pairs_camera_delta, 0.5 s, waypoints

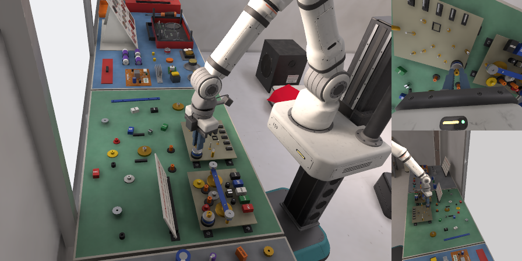R 7 42 988, -10 77 63, 56 57 -61, 12. Base. Camera 730, 10 -77 -63

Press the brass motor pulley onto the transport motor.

position x=-1 y=+8 z=+6 grip=-12 | base forward=+0 left=+0 turn_left=+0.0
